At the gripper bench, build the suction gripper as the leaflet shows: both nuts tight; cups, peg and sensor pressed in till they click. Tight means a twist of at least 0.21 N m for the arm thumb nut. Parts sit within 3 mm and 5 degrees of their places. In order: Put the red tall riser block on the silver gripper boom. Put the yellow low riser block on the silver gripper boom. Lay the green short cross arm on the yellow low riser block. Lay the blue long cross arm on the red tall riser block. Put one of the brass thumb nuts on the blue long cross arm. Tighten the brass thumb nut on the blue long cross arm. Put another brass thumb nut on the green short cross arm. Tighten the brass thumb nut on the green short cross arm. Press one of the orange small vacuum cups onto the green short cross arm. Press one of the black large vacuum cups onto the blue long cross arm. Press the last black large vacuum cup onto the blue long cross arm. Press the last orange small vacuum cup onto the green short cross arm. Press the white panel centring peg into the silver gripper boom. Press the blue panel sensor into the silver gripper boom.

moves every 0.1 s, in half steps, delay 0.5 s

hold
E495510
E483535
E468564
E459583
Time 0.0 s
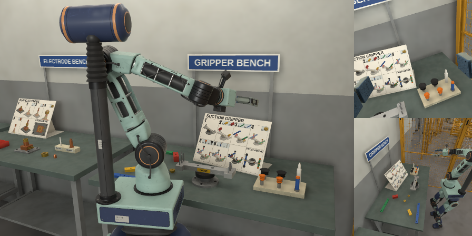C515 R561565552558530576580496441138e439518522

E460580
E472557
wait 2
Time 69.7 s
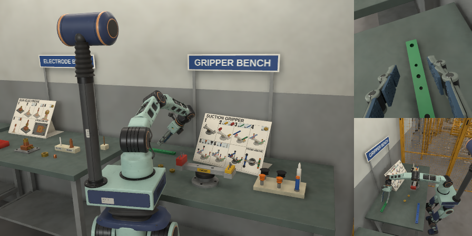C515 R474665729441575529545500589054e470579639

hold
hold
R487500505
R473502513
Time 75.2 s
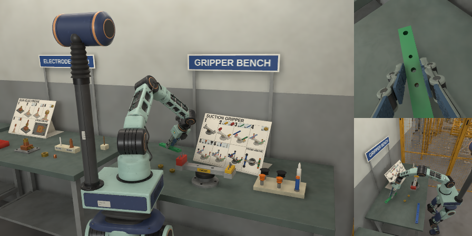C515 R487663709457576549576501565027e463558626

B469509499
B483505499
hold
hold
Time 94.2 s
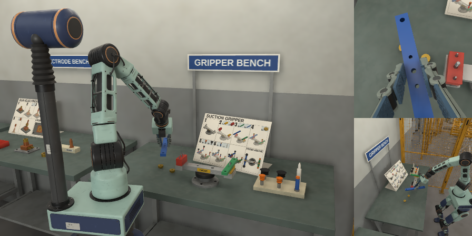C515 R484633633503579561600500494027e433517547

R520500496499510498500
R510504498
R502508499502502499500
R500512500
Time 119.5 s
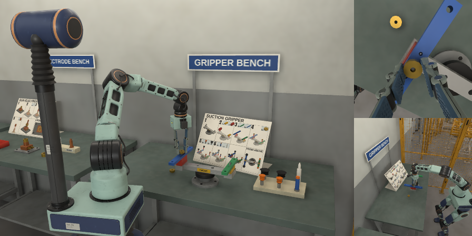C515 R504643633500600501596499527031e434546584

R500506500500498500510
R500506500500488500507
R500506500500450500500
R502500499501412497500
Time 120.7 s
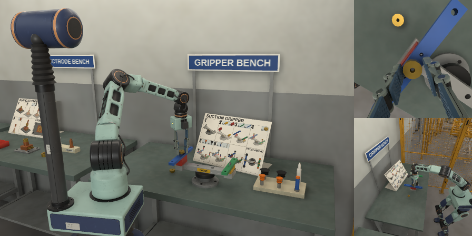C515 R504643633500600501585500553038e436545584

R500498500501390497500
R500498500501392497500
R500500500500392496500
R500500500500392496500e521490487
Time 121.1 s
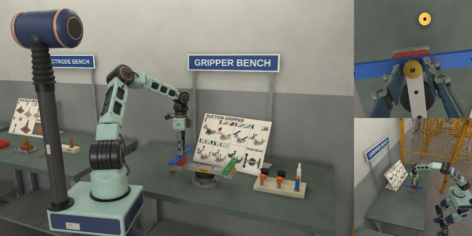C515 R505643633500600501519499598038e441540579

R500500500499392498500
R500498500501392497500
R500498500500390496500
R499500498500390496500
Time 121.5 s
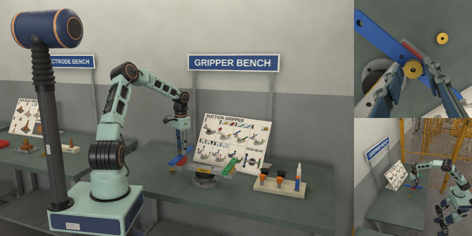C515 R505643633500600501439499579038e447537575

R500500500500392496500
R502500499501394497500
R500498500501392497500e519498488
R501498502500390496500
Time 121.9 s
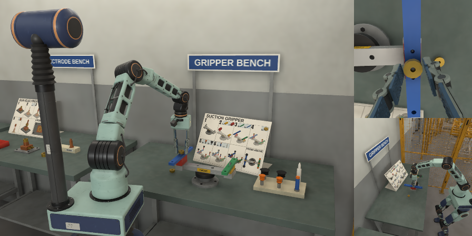C515 R505643633500600501400500509038e452535572

R498500501500392496500
R500500500501392497500
R502500499501392497500
R502498499500400496483
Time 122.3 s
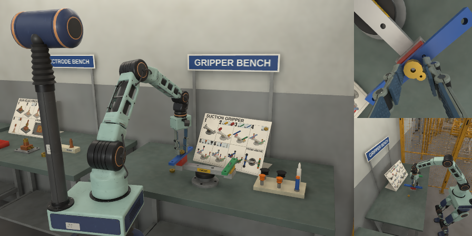C515 R505644633500600501426500433038e458533568

R500498500499436498500
R500500500500484500500
R499502498501542502500
R499502498501588502500
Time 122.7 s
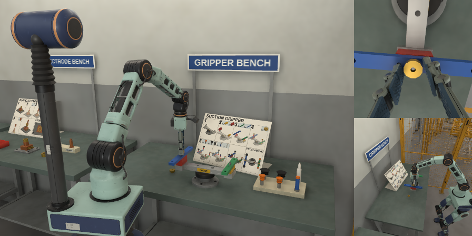C515 R505644633500600501501501400038e463533565

R500502500500606504500
R500502500500608504500e473504519
R498502501500610504500
R498502501500608504500
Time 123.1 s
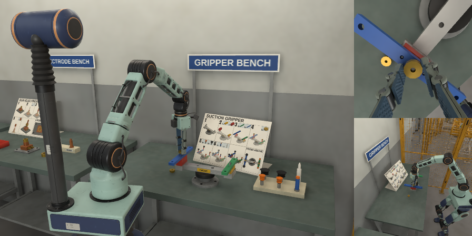C515 R505643633500600500547500412031e466533564

R498502501500610504500
R499502503500610504500
R499502503498608505500
R499504503499608507500e474512521
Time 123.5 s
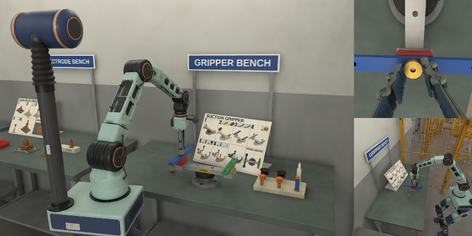C515 R505643633500600501475501403029e461533566

R499504503500610504500
R501504502500610504500
R501504502500610504500
R501504502500608506500
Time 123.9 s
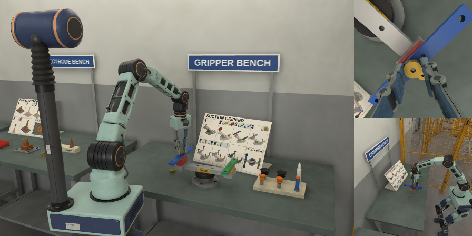C515 R505643633501600501411501454029e455533569

R501504502500608506500
R501504502500608504500e476518521
R503504501500610504500
R503506501500612504500
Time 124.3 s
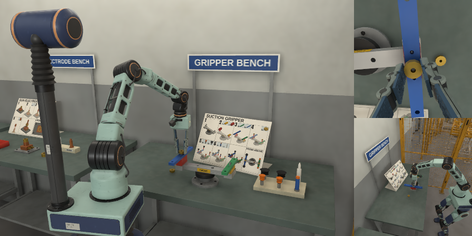C515 R504643633501600501406501535029e450535573

R503506501500610504500
R502506499500610504500e472522522
R502506499499610503500
R502506499499610503500
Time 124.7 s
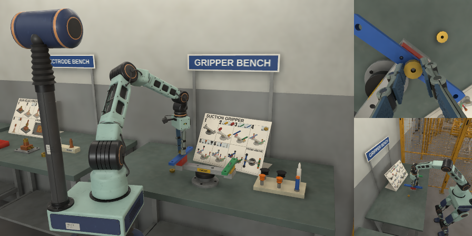C515 R504643633500600500453500588029e444538577

R502506499499610503500
R502506499498610505500
R502506499498610505500e480532521
R501506497500600504500
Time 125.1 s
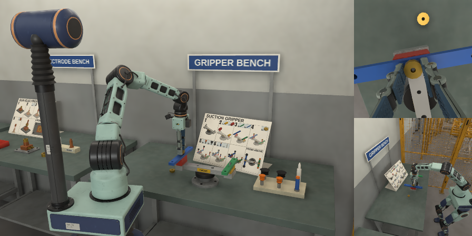C515 R504643633500600501544499590029e439542581

R501506497499564503500
R501506497499524503500
hold
hold
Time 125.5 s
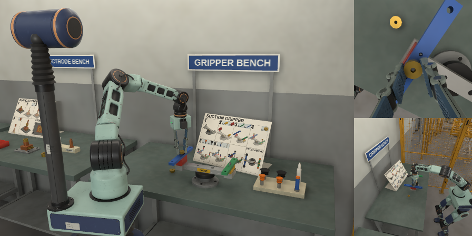C515 R504643633500600501596499527029e434547585

R499506498498496501510
R499506498498488501509
R500504500500450500500
R502500499499412498500
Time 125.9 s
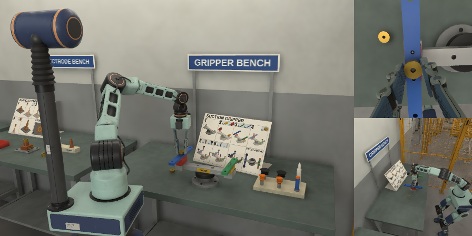C515 R504643633501600501598499478029e431550587

R502498499499394498500e521480487
R500498500501390497500
R500500500501392497500
R500500500501392497500
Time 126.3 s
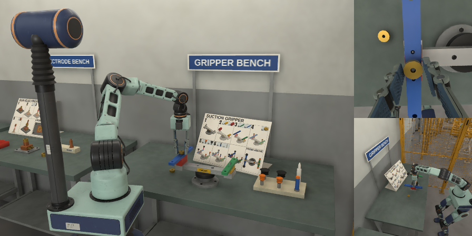C515 R504644633501600501598499482038e431550587

R500498500501392497500
R500498500500392496500
R500498500500390496500e519484484
R500500500501392497500
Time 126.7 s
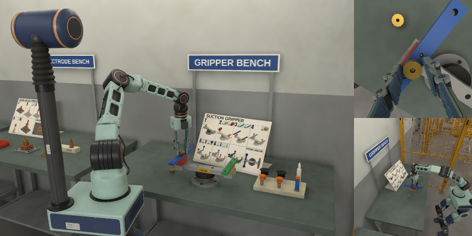C515 R504644633500600500585500553038e436546584

R500500500501392497500
R500498500500390496500
R500498500500392496500
R500500500501392497500e523490487
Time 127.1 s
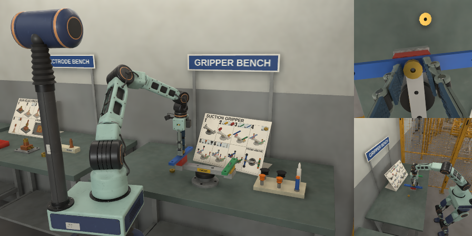C515 R504644633500600501518499598038e441540579

R500500500501392497500
R500498500500392496500
R500498500500392496500
R500500500500392496500
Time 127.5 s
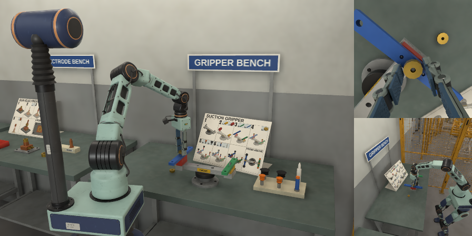C515 R505644633500600501439500579038e447537576

R500500500500390496500
R500498500499390498500
R502498499499392498500
R502500499500390496500e519496488
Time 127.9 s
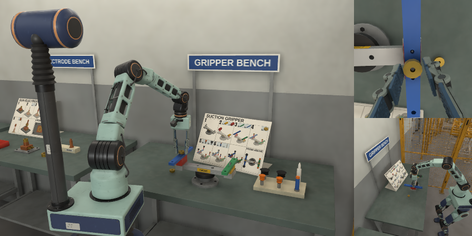C515 R505644633500600501400500509038e452535572

R500500500500392496500
R498500501501392497500
R502500499501392497500
R502498499501398497482
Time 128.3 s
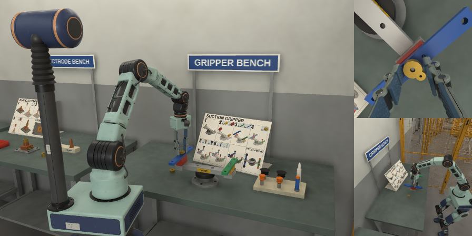C515 R505644633500600500426500432038e458533569

R500498500501434497500
R500500500500484500500
R499502498499542503500
R500502500499588503500
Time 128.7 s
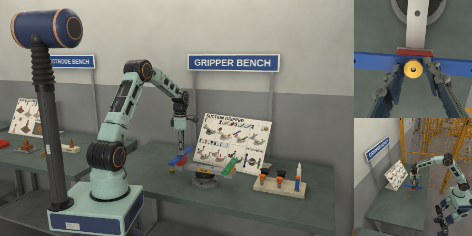C515 R505644633500600500500500400038e463533566

R500502500499606503500e469500515
R498502501500610504500
R498502501500610504500
R498502501500608504500
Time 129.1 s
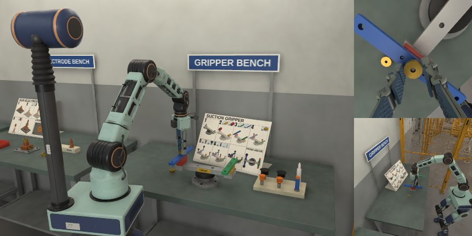C515 R505644633500600501547500412030e466533564

R498502501500610504500
R499504503500608504500
R499504503500608504500e473510519
R499504503500610504500
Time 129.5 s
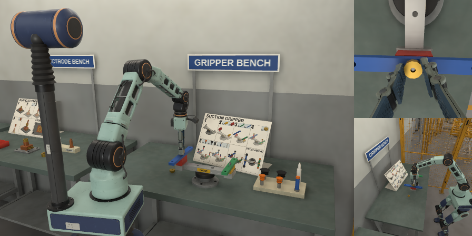C515 R505644633500600500474501403029e461533567

R499504503500608504500
R501504502500608506500
R501504502500608506500
R501504502500608506500e477518522
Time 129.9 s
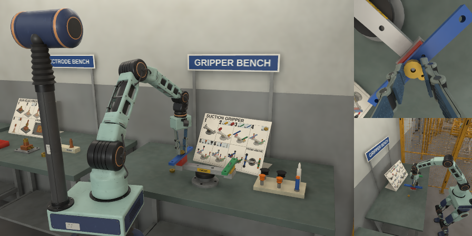C515 R505643633501600501411501454029e456533569

R501504502500610506500
R501506502500612504500
R503506501500610504500
R503506501500610504500
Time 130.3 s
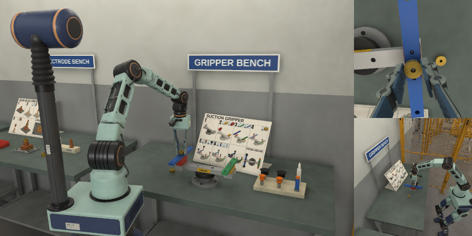C515 R504643633501600501406501535029e450535573

R503506501500610504500e475522523
R503506501500608504500
R502506499499608503500
R502506499499610503500
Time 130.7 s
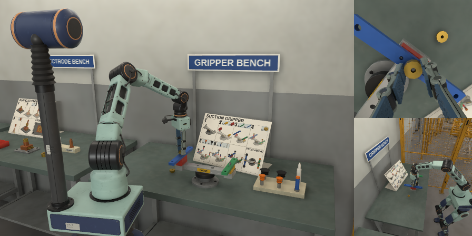C515 R504643633501600501463500593029e444538577

R502506499500610504500
R502508499498612505500e479532522
R502508499498610505500e477534524
R502508499498602505500e480530519
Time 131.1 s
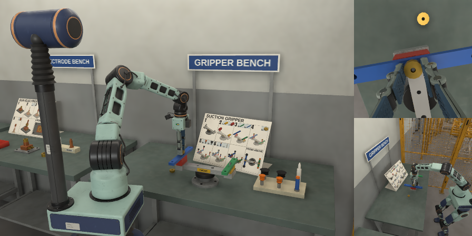C515 R504643633500600501534499594029e439542581

R501508497499564503500
R499506498499522503500
hold
hold
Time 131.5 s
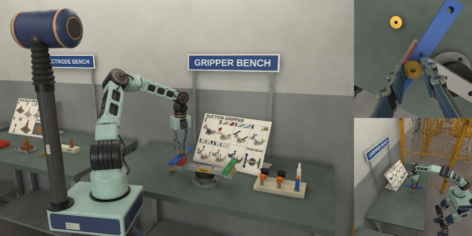C515 R504643633500600501596499528029e434547585

R499506498498498501510
R501506497498490501509
R502504499500454500500
R500500500500416500500
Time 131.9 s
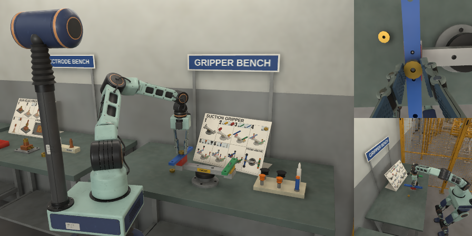C515 R504643633501600501598499479029e431551587

R500500500499400498500
R502500499501396497500
R501500497501398497500e517480484
R500500500500400496500
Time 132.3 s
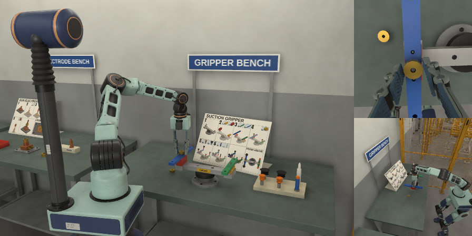C515 R504644633501600501598499481038e431551587

R500500500500398496500
R502500499501396497500
R502500499501400497500
R501500502501400497500
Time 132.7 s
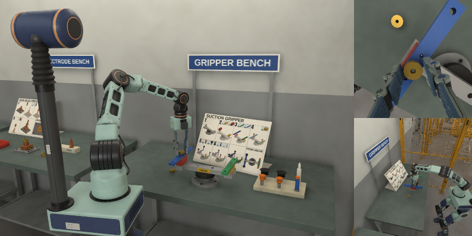C515 R504644633500600500587500549038e436546584

R498500501501398497500e520486485
R500498500501398497500
R500498500501398497500
R500500500500400496500
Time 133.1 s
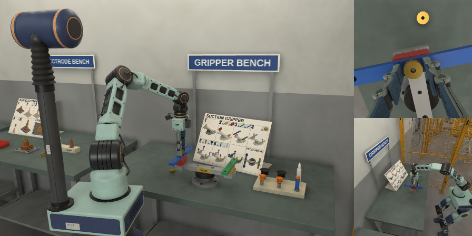C515 R504644633500600500527500596038e440541580

R500500500500400496500
R498498501501396497500
R501498502501400497500
R502498499500400496500e519494488
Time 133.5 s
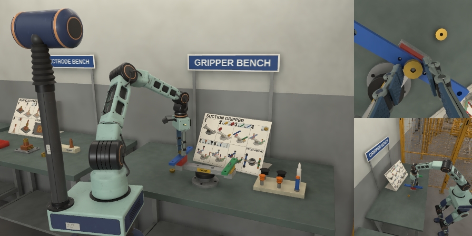C515 R505644633500600500452500588038e445538577

R500500500500398496500
R500500500501404497482
R500500500499440498500
R500500500500486500500
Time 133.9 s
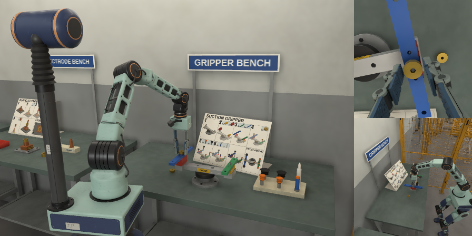C515 R504644633500600501404500528038e451535573

R498500501501540502500
R500500500499588503500
R500502500499608503500e471508520
R500502500500610504500
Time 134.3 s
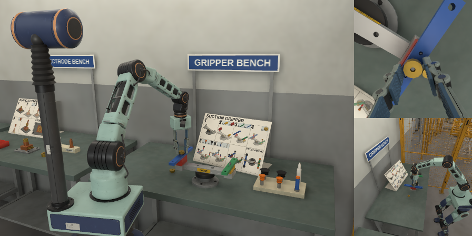C515 R505644633500600501411501455038e456534570

R500502500500610504500
R500502500500610506500
R500502500500608506500e477516518
R500502500500610506500
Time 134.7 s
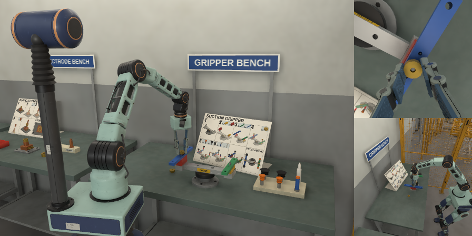C515 R505644633500600501403500477029e454534571

R500502500500610504500
R500504500502608504500
R500504500502610504500
R500504500502610506500e476520521
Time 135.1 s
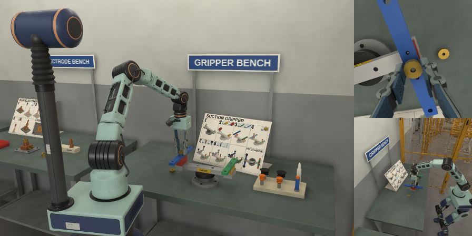C515 R505644633501600500413501549029e448536574

R500504500502610506500
R500504500500610504500
R500506500499610503500
R500506500499608503500
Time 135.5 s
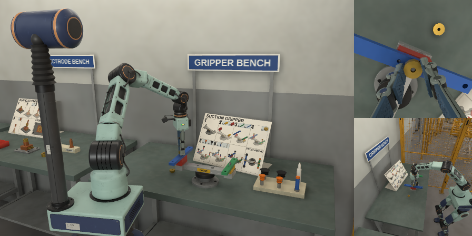C515 R504644633501600500487500599029e443540578

R500506500498610505500e479530522
R500506500498608505500
R500506500500608504500
R500506500500602504500
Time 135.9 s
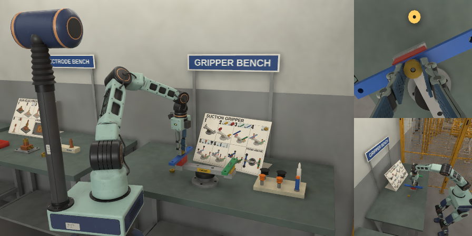C515 R504644633500600501566499575029e437544582

R500506500500564504500
Re499512507
hold
hold
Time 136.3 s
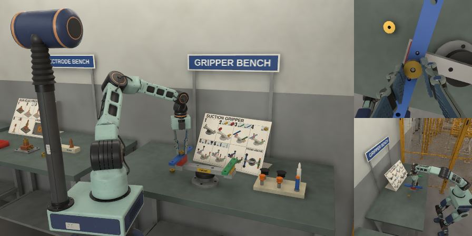C515 R504644633501600501600499502029e432549586

R502506499500544504500
R502506499500582504500
R502506499500560504500
R502506499499524503500
